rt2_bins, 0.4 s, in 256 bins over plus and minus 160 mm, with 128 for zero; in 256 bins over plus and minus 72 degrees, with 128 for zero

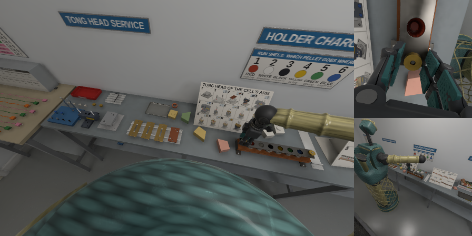R 540 -285 952, -2 -2 -100, -99 17 1, 38. Base. Camera 121 16 1632, 57 14 -81, 23 -97 0

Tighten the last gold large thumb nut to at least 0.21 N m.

0 128 128 128 129 128 157 167 128 128 128
